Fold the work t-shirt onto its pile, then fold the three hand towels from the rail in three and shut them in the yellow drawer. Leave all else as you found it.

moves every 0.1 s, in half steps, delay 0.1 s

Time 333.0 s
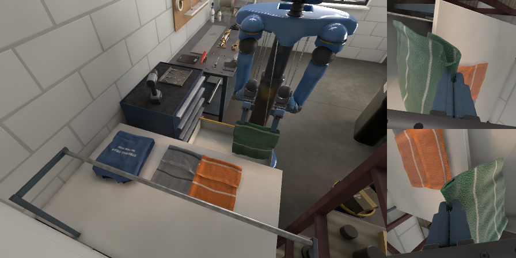C548 R573717457479581445528559576006e585726544 L616717440480581444472441425005e674726506

R501504502 L501504502
hold
hold
R500500500
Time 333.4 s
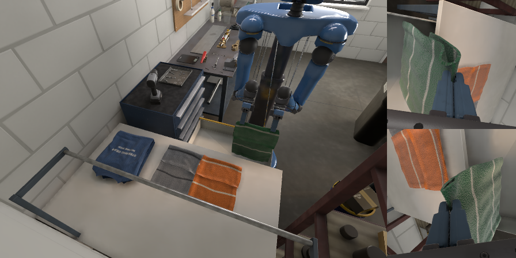C548 R573718457479581446528558576006e585727545 L617718441480581445472442424005e675726506

hold
hold
hold
hold
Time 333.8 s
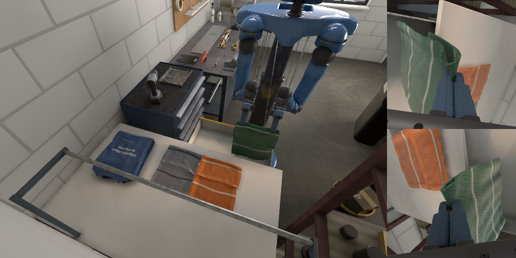C548 R573718457479581446528558576006e585727545 L617718441480581445472442424005e675726506

L500500500
hold
hold
hold
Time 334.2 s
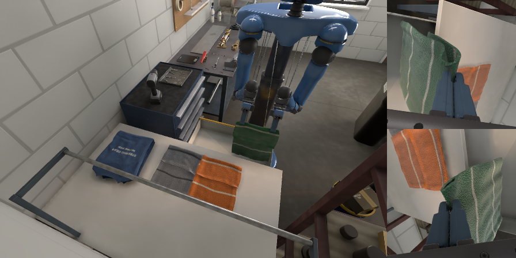C548 R573718457479581446528558576006e585727545 L617718441480581445472442424005e675726506

hold
hold
hold
hold
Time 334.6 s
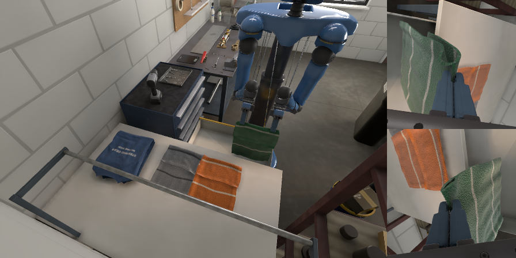C548 R573718457479581446528558576006e585727545 L617718441480581445472442424005e675726506

hold
hold
R501508502502500499500 L501506502502500499500
R503516505 L502516504504500498500
R502524508504502498500 L504524507505500497500
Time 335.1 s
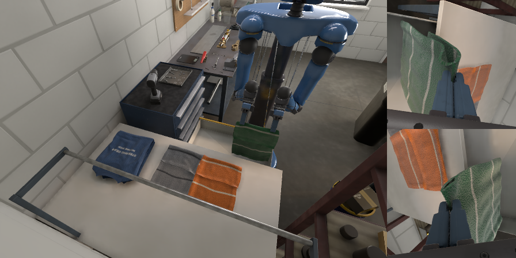C548 R573720457480582446528557577006e585727547 L617720441480582446471443423005e676726507

R503528510505502497500 L504528512508502498500
R504532513507500496500 L504532513508502498500
R506536517508500498500 L508534516507500496500
R508536521508500498500 L509534522507500496500
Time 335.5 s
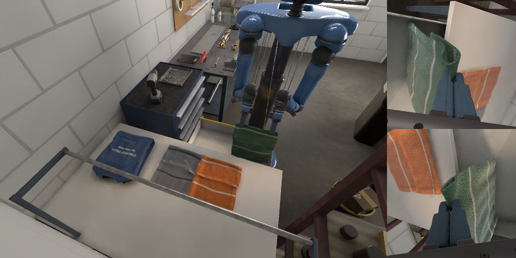C548 R574726460481585450530553579006e585727550 L618726443481585450470447421005e678726509

R510532524507500496500 L508532525508500498500
R511530528507500496500 L509530527510500497500
R512530530507500496500 L511528528507500496500
R511528530507500496500 L512528530507500496500
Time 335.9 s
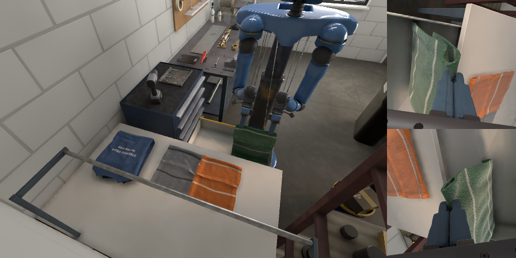C548 R576733465483588455531548582006e585727557 L620733449483588455469452418005e683727512

R511526530507500496500 L512528530508500498500
R512526530508500498500 L511528530508500498500
R512526530508500498500 L511526530507500496500
R510528529507500496500 L512528530507500496500
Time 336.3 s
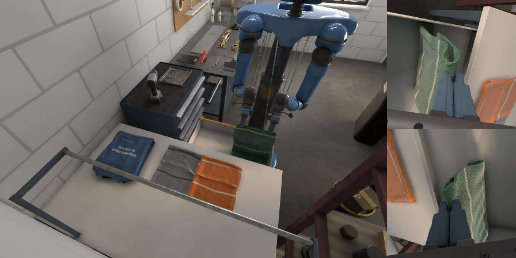C548 R579740472484590460532543584006e584726564 L622740455485590460468457415005e688727516

R510530529507500496500 L511530528508500498500
R511530528507500496500 L511530528508500498500
R511530528507500496500 L511530528507500496500
R511530526507500496500 L509530527507500496500
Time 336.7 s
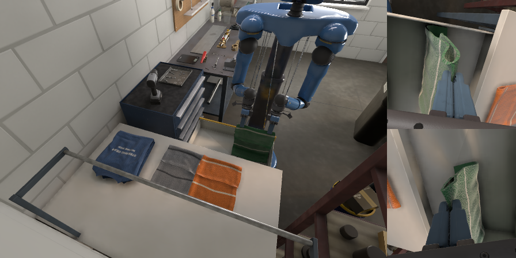C548 R581747479487593465533537587006e583725572 L625747462487593465467463413005e695726519

R509530527508500498500 L509530527507500496500
R509530527508500498500 L511530526508500498500
R511532526507500496500 L511530526508500498500
R511532526507500496500 L511532528507500496500
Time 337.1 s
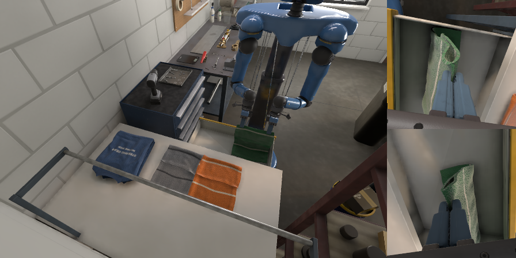C548 R584754484489595471534531589006e582723577 L627754468489595471467469411005e699725521

R509530527507500496500 L511532528507500496500
R511530526505500497500 L511530526508500498500
R511530526505500497500 L508530525508500498500
R509528522507500496500 L508530525507500496500
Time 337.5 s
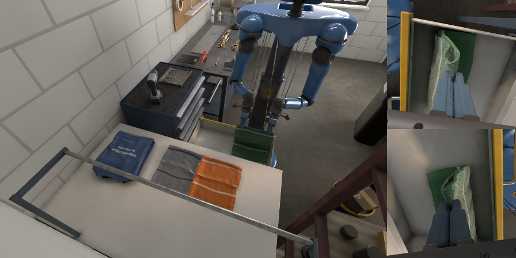C548 R586760490490596475534527590006e581722581 L629760473490596475466473410005e703725523

R508526521 L508526521505500497500
R506522517504500500500 L507520514505500497500
R504514513504500500500 L505514511
R501508506 L504506507
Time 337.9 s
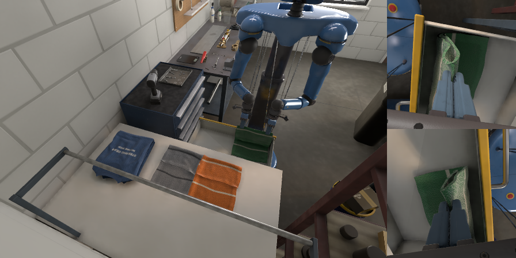C548 R587766494491597479535523591006e580721584 L631766477493597479466478409005e706724524

R501502502 L502502504
hold
hold
hold
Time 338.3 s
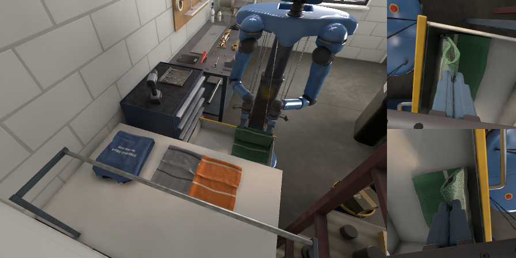C548 R587766494492597479535523591006e580721585 L631766478492597479466478409005e706724524

hold
hold
hold
R500500500
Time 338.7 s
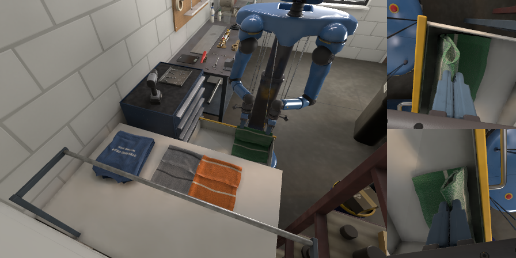C548 R587766494492597479535523591006e580721585 L631766478493597479466478409005e706724524

hold
hold
hold
hold
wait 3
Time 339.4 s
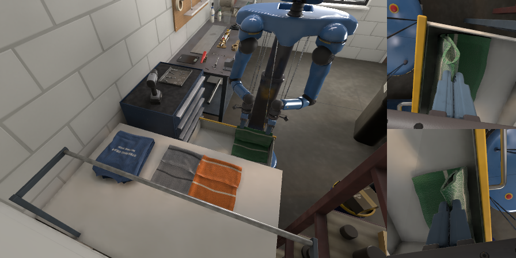C548 R587766494492597479535523591006e580721585 L631766478492597479466478409005e706724524

hold
hold
hold
R499506498 L499506498
R498514496502500499500 L498514496502500499500
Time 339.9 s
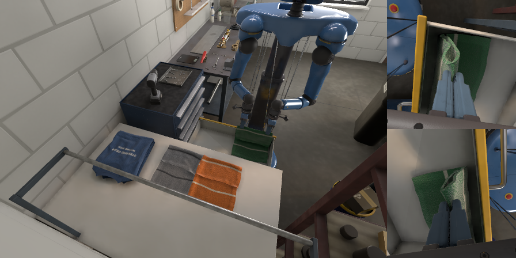C548 R587766494492597479535523591006e580721584 L631766478492597479466478409005e706724524

R497522495 L497522495
R498526492502498499500 L497526490503500501500
R496528488504498498500 L496530488504500500500
R496530487504500498500 L496532487504500500500
